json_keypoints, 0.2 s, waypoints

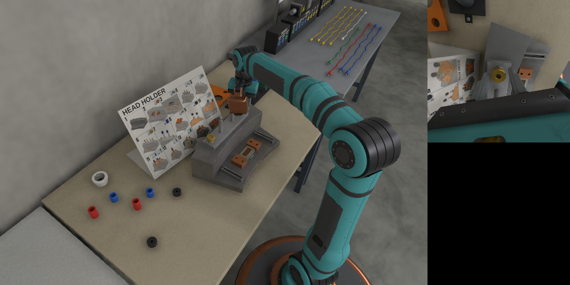R 654 43 164, 0 0 -100, -63 -78 0, 41. Base. Camera -211 488 949, 65 -24 -72, -35 -94 1
{"arm": {"points": [653.0, 42.9, 284.2, 672.8, 67.1, 164.4, 634.4, 19.4, 164.1]}, "base": [0.0, 0.0, 0.000]}

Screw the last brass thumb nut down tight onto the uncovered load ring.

{"arm": {"points": [653.9, 43.1, 284.1, 662.6, 72.6, 164.1, 645.4, 13.7, 164.1]}, "base": [0.1, 0.0, 0.000]}
